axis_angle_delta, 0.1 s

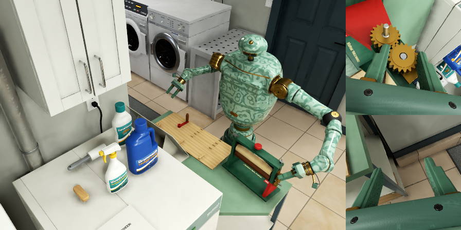R 240 -530 876, 74 -16 -65, -21 -98 1, 62. L 464 509 961, 52 -62 -59, 69 -10 72, 40. Base. Camera 1535 773 2098, -56 -55 -61, -71 71 1

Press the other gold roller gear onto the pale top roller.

right position: 0.0 -0.1 -0.1; rotation: 1.00 0.01 0.02 0.1
left position: -0.1 -0.9 -0.2; rotation: -0.47 0.27 -0.84 0.8; gripper: 3.0
